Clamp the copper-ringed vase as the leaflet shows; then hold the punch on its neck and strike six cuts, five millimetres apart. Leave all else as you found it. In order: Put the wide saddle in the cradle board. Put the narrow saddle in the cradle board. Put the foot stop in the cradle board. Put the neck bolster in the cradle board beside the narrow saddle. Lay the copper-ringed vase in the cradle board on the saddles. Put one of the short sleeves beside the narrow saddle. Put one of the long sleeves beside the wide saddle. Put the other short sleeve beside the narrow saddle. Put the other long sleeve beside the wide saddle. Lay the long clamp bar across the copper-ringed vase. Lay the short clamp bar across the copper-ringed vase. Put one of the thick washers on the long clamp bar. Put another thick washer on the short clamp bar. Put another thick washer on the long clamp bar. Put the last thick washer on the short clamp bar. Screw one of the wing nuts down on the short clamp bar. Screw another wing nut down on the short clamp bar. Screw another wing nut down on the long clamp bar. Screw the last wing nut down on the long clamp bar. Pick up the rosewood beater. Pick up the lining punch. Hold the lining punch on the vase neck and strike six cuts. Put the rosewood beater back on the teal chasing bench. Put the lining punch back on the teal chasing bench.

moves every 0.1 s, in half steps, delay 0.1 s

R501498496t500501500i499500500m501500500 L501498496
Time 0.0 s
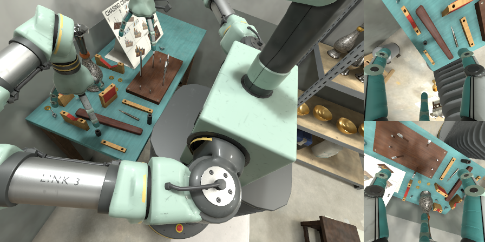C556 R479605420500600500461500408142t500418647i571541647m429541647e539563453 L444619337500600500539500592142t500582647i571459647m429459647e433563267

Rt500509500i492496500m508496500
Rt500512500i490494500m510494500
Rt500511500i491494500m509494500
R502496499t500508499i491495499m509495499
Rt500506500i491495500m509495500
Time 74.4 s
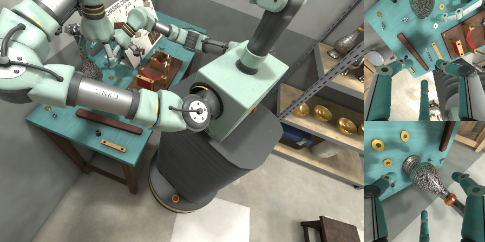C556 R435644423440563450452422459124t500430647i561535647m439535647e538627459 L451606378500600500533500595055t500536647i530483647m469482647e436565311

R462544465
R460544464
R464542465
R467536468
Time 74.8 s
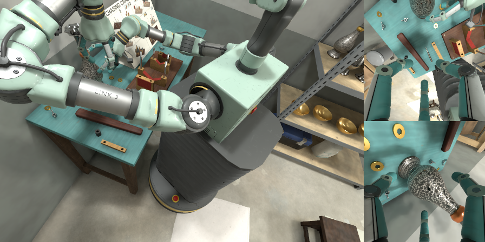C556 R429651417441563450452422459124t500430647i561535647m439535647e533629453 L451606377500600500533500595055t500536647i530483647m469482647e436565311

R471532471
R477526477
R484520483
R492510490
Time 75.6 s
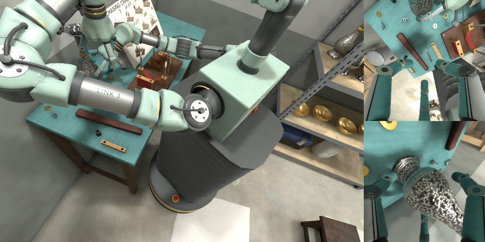C556 R422657413440563450452422460124t500430647i561535647m439535647e527630445 L452606378500600500533500594055t500536647i530483647m469482647e436565311

Rt500504500i497499500m503498500
Rt500512500i490495500m509494500
Rm509494500
Rt500508500i491495500m509494500
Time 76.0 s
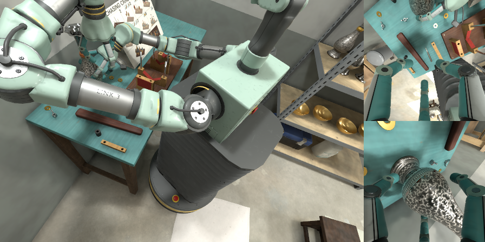C556 R422657413440563450452422459111t500438647i555532647m445532647e527630444 L452606378500600500533500595055t500536647i530483647m469482647e436565311

Rt500504500i491494500m510495500
Rt500503500i491495500m509495500
Rt500505500i501501500m504498500
Rt500507500m499501500
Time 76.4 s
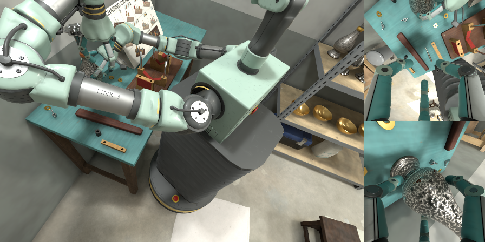C556 R422657412440563450452422459095t500444647i549528647m452527647e527630444 L452606378500600500533500595055t500536647i530483647m469482647e436565311

Rt500499500i495497500m505498500
Rt500507499i482489498m518490498
Rt500517498i470483495m530483494
Rt500522496i466481492m534481491
Rt500522497
hold
Rt500521497i467483493
Rm532482492
Ri468483493m532483492
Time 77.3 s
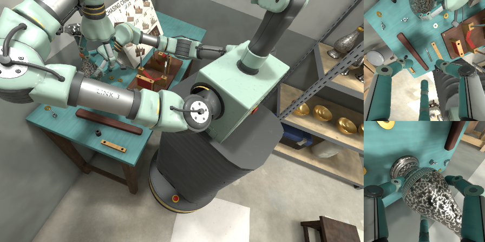C556 R422657412440563450452422459093t500446647i549527647m453526647e527630444 L452606378500600500533500595055t500536647i530483647m469482647e436565311

hold
Rt500515498i475488496m524487495
Rt500505500i491496500m508495500
Rt500499500i501500500m499500500
Rt500498500i502501500m498501500
Rt500497500i503502500m498502500
Rt500496500i503502500m497502500
Rt500489500i510506500m490507500
Rt500486500i510506500m488508500
Rm491506500
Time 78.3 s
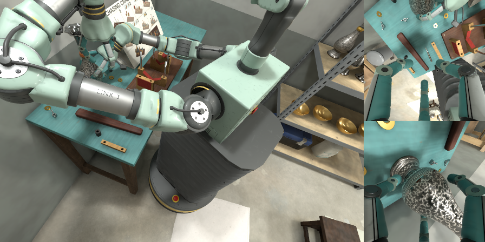C556 R422657412440563450452422459110t500437647i556531647m446531647e527630444 L452606378500600500533500595055t500536647i530483647m469482647e436565311

Rt500495500
hold
Ri500501500
hold
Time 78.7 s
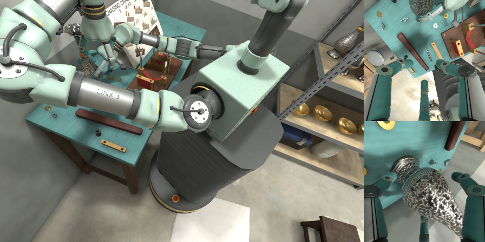C556 R422657412440563450452422459124t500429647i561534647m439535647e527630444 L452606378500600500533500595055t500536647i530483647m469482647e436565311

Rt500501500
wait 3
Re501486511
Re501470521
Re502456530
Re499452527
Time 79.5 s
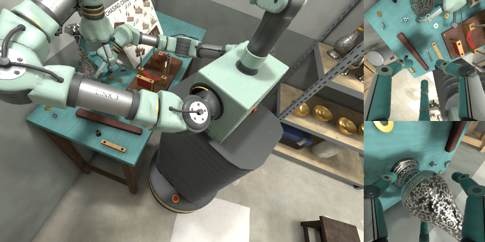C556 R422659411441563450451423459124t500430647i560535647m439535647e527628446 L451607377500600500533500595055t500536647i530483647m469482647e436565311

Re498452522
Re495450517
Re492450512
Re492452508
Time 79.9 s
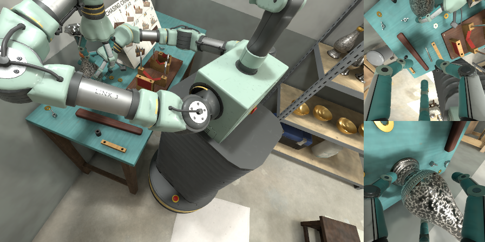C556 R422658411441563450452422460124t500430647i560535647m439535647e527620451 L451606378500600500533500595055t500536647i530483647m469482647e436565311

Re491454504
Re491458502
hold
hold
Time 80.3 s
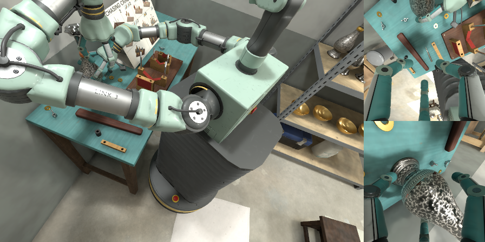C556 R422658412441563450451422460124t500430647i560535647m439535647e526612453 L451606378500600500533500595055t500536647i530483647m469482647e436565311

hold
hold
R501496498
R499496498501500502500t500504500i497498500m503499500
Rt500512500i490494500m510495500
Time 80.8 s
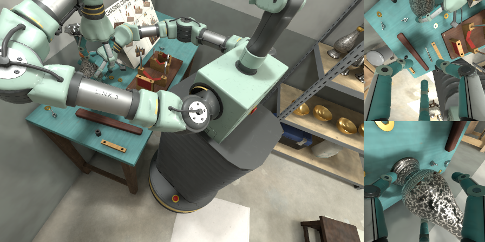C556 R422658412441563450451422460124t500430647i560535647m439535647e526610453 L451606378500600500533500595055t500536647i530483647m469482647e436565311

Rm510495500
Rt500508500i490494500m510494500
Rt500504500i490494500m510494500
Rt500504500i496498500m508495500
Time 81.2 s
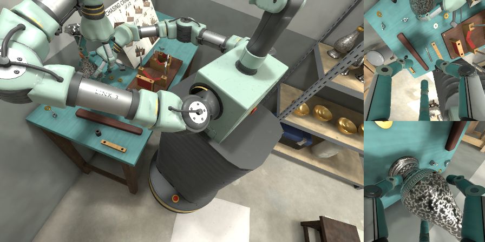C556 R421658411440563450452422459099t500442647i549528647m451529647e526610453 L451606378500600500533500595055t500536647i530483647m469482647e436565311

Rt500505500i501501500m499500500
R504498499t500507500i501501500
Rt500504500i487493499m512493499
Rt500513499i474485496m526485496
Rt500521497i465479491m536480491
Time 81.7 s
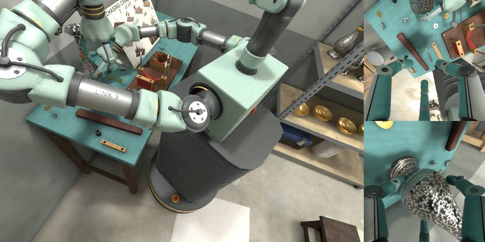C556 R421658412440563450452422459095t500446647i549528647m451528647e526610453 L451606378500600500533500595055t500536647i530483647m469482647e436565311

Rt500522497i466481492
Rm534482492
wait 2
L501516488500498500500t500492500i495502500m508504500
R504494499 L497536474500496500500t500489500m509505500
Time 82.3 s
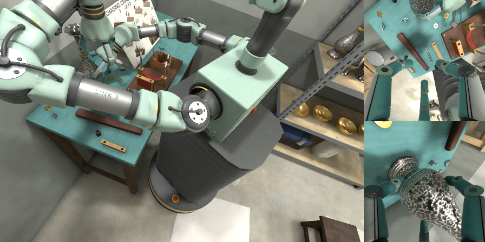C556 R421658411440563450452422459092t500447647i547527646m453526647e526610452 L451606378500600500533500595055t500535647i530483647m469483647e436565311

R504476499 L491562456500492500500t500495500i495503500m505503500
R505452495 L487580442500488500500t500496500i496503500m504502500
R507420481 L485594434500486500500i496503500
R514400464t500523497i467483492m534484492 L485602427500486500500t500497499i497502499m504502499
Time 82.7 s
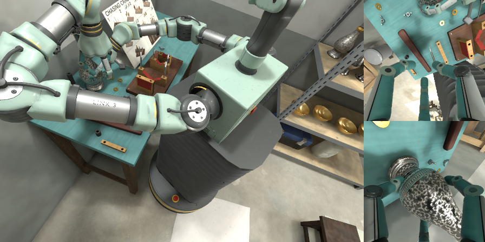C556 R421655411441563450452423459091t500446647i547526646m453525647e526608453 L449617370500600500528500596039t500526647i525486647m477487647e435571305

R525402453503488497500 L485604425499486502500t500493498i492505497m509505497
R535418456506476493500 L484606423499486502500t500499500i499501500m501500500
R537444471509466490500 L483606425499484502500t500502501m498499501
R537464487511460489500 L483606427500484500500
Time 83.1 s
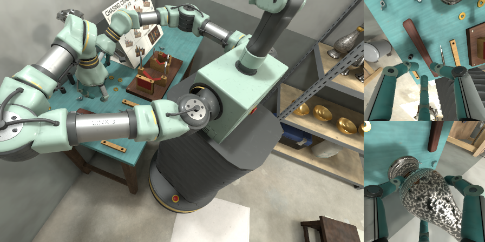C556 R425640404446566447453425454091t500446647i547526646m453525647e525597454 L446635358500600500520500598029t500522646i520489646m482489646e436583291

R536478497513458489500 L484602429500486500500
R535480501515456490500 L485594434500488500500
R535482501515456490500 L489578443500490500500
R537480502517456492500 L491558456500492500500
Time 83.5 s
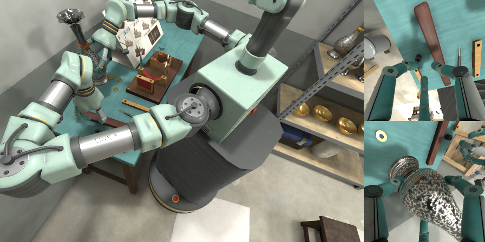C556 R431637403464573442462432438091t500446647i547526646m453525647e523592450 L442653346500600500512500599034t500525647i522488646m479488647e441592277

R537480502517456492500 L497534474
R537482502518456495500
R537482502518456495500
R537484502518456497500
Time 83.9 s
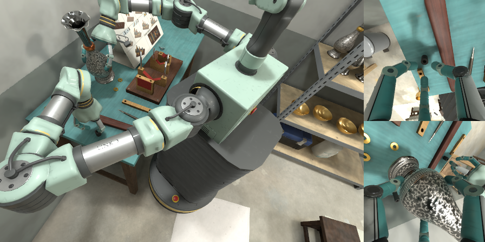C556 R437635403483580443477440423091t500446647i547526646m453525647e519587443 L441659342501600500509500600034t500525647i522488646m479488647e444595272

R537480502518458497500
R537482500518458497500
R537482500519458499500
R540482498518456501500
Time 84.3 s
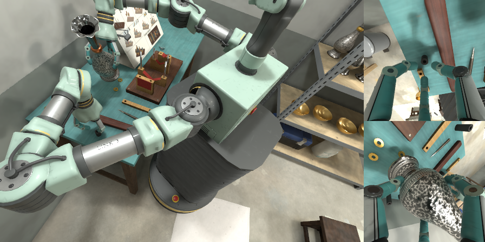C556 R442633404498586449496449414091t500446647i547526646m453526647e515583435 L441659342500600500509500600034t500525647i522488646m479488647e444595272

R539482500518456503500
R541482501518456503500
R541484501520456503500i466484492m534485492
R541484501519456505500 L502498499
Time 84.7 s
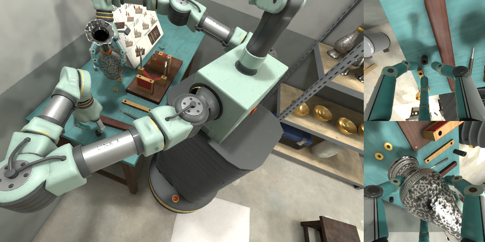C556 R448631404509591459520458411091t500446647i547526646m453526647e514579431 L441659342500600500509500600034t500525647i522488646m479488647e444595272

R539484500517456505500
R541482501517458507500
R541482501516458509500
R541482503516458509500
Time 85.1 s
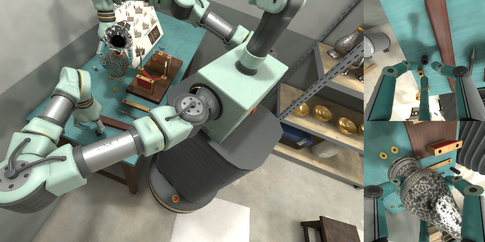C556 R454629405515595472543468415091t500446647i547526646m453526647e516573431 L441659342500600500509500600034t500525647i522488646m479488647e444595271

R538484504516456511500
R538482504514456510500
R538484504513456512500
R538482506511460511500
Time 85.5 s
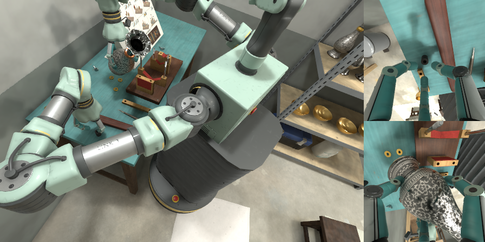C556 R460627406514598485565479427091t500446647i547526646m453526647e519566434 L441659342500600500509500600034t500525647i522488646m479488647e444595271

R528488505508472508500
hold
hold
hold
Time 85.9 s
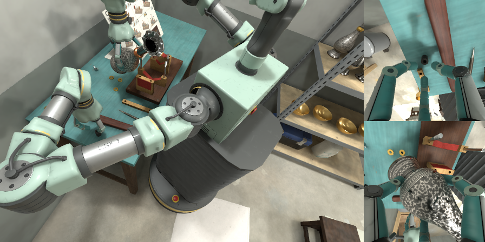C556 R464626407512599491576485437091t500446647i547526646m453526647e523561437 L441659342500600500509500600034t500525647i522488646m479488647e444595271

hold
R504494499
R510492501503492503500
R522488504506478508500
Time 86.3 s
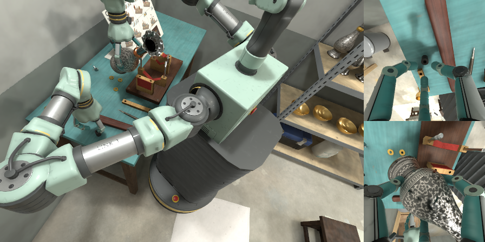C556 R463626407512599491576485437091t500446647i547526646m453526647e523561437 L441659342500600500509500600034t500525647i522488646m479488647e444595271

R531484508509466513500
R536482512508460517500
R538482512508458517500
R538484512508456517500
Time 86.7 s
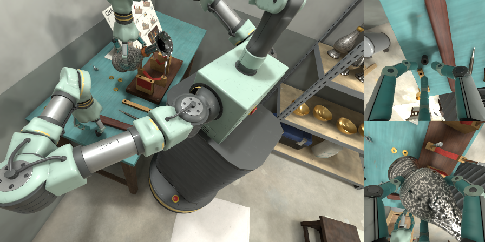C556 R468624408506600497588494452091t500446647i547526646m453526647e526558441 L441659342500600500509500600034t500525647i522488646m479488647e444595271

R538484512508456517500
R536484512506456516500
R538482512503458518500
R538482512503458518500
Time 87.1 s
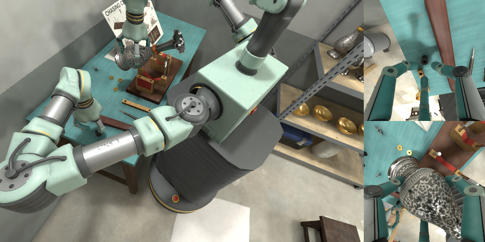C556 R473622410496600502597504476091t500446647i547526646m453526647e533554447 L441659342500600500509500600034t500525647i522488646m479488647e444595271

R538482512502458517500
R538484514502456517500
R538484514499456518500
R538484514499456518500
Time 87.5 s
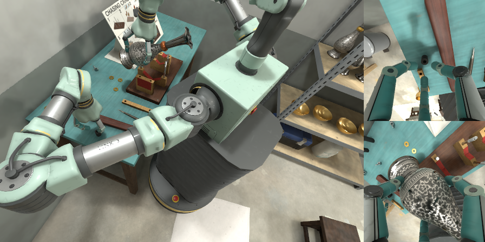C556 R478620413485599501599515501091t500446647i547526646m453526647e541552455 L441659342500600500509500600034t500525647i522488646m479488647e444595271

R538484514497458518500
R538484514495458517500
R538484514495458517500i469479492m530482492
R536484514493456517500
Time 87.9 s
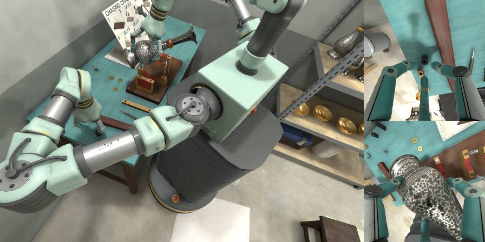C556 R484618415475597494593525525091t500445647i544531646m457528647e550553463 L441659342500600500509500600034t500525647i522488646m479488647e444595271

R535484516493456517500i471476493m528481493
R533486515491458516500
R533490517491458516500
R528492518489458516500i471476493m526481493
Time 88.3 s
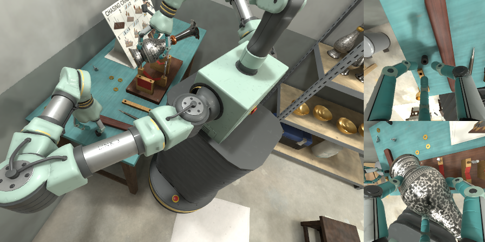C556 R489616417469594483581535546090t500445647i545530646m458528647e560557471 L441659342500600500509500600034t500525647i522488646m479488647e444595271

R523496521488456515500
R518502524488456515500t500525497i471475492m526480493
R512506524486458515500
R508512525486458513500
